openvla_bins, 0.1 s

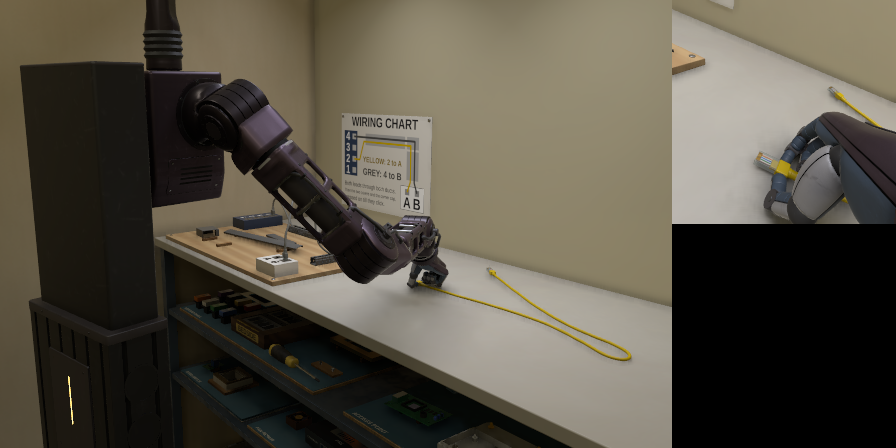R 188 143 1515, -25 84 49, 78 -13 61, 4, tips 15 26 90, 16 48 91, 6 37 57, -8 35 50, -18 34 46. Base. Camera 1287, 0 -98 -20

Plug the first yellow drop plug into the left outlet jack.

128 128 128 128 128 128 0 128 128 128 128 128 128 128 128 128 128 128 128 128 128 127 128 128 128
